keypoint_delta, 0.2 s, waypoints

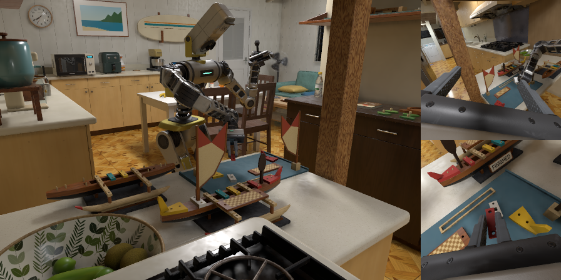R 94 435 1213, 3 62 -79, -100 0 -4, 17. L 282 65 1700, 0 7 -100, -92 38 3, 110. Base. Camera 1276, 0 29 96, 100 0 0

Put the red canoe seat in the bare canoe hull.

R466469472495500502529500501 L500500500 B500500500
